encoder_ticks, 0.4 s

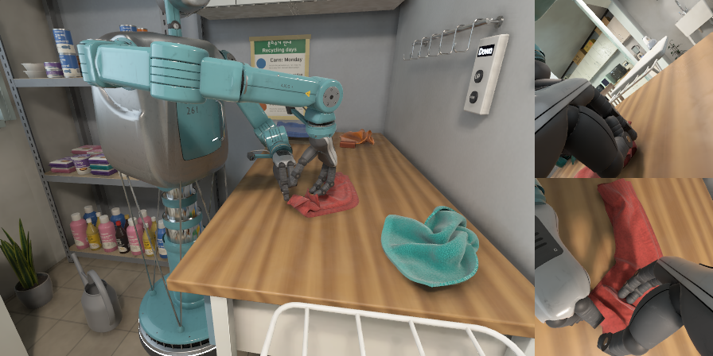R joints 93 20 -96 72 94 -74 4, 517 -96 904, -40 -31 -86, 54 68 -50, 56, tips 15 11 124, 21 81 126, 4 84 126. L joints 36 17 -59 103 19 -35 16, 469 -96 865, 32 -42 -85, -51 68 -53, 0, tips 21 -44 80, 18 -47 124, 6 -44 75. Torso joints 293. Base. Camera 707 -697 1163, -41 84 -36, 90 43 -2
3111,2276,951,2872,3119,1207,2089,56,15,11,124,21,81,126,4,84,126,2460,2239,1380,3220,2259,1651,2228,0,21,-44,80,18,-47,124,6,-44,75,293,0,0,2048

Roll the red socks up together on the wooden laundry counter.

3072,2445,992,3080,3044,1389,2150,53,15,12,124,21,81,126,5,81,125,2460,2238,1380,3220,2259,1650,2229,0,21,-45,80,18,-48,125,6,-44,74,293,0,0,2048
